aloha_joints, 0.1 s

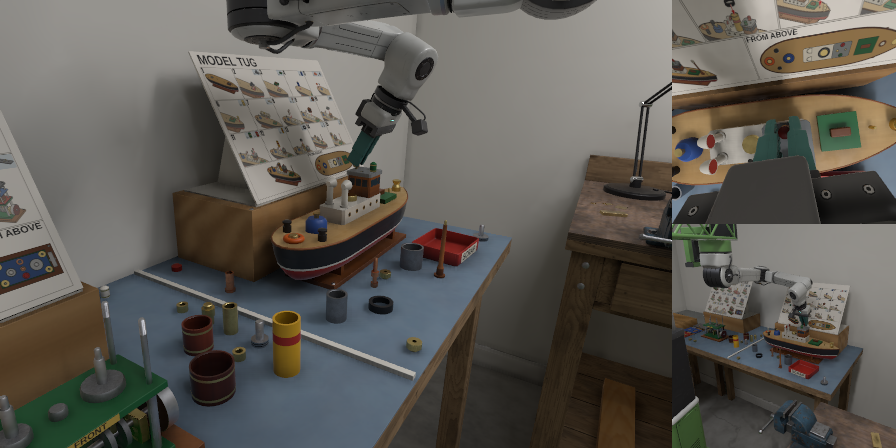R joints 1 85 97 115 -56 -94 -107, 634 -345 206, 46 -9 -88, -18 -98 0, 13. Torso joints 559. Base. Camera 389 567 376, 29 -90 -32, -95 -31 3
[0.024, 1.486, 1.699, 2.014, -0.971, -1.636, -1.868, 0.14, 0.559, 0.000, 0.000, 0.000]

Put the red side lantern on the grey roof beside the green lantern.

[0.024, 1.482, 1.703, 2.012, -0.967, -1.633, -1.867, 0.09, 0.559, 0.000, 0.000, 0.000]
